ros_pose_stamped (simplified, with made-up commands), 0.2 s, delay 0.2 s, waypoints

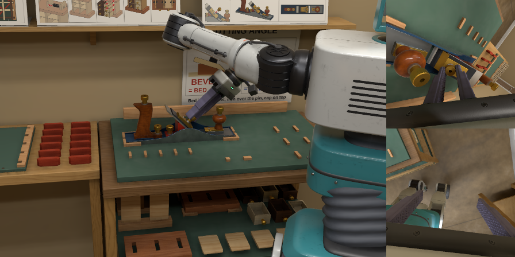R 269 -200 302, 0 0 -100, 0 -100 0, 128. L 342 505 92, -32 63 -71, -81 21 55, 23. Base. Camera -977 162 682, 88 23 -42, 27 -96 4
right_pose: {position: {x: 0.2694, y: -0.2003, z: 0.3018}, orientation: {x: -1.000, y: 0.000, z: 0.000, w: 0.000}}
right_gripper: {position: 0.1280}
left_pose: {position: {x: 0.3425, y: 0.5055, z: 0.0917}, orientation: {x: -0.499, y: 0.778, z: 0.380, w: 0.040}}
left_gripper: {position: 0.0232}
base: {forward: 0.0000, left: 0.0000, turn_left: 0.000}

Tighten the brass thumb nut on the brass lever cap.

right_pose: {position: {x: 0.2690, y: -0.2008, z: 0.3012}, orientation: {x: -1.000, y: 0.000, z: 0.000, w: 0.001}}
left_pose: {position: {x: 0.3394, y: 0.5062, z: 0.0942}, orientation: {x: -0.781, y: 0.494, z: 0.328, w: 0.196}}
left_gripper: {position: 0.0330}
base: {forward: -0.0002, left: 0.0000, turn_left: 0.000}
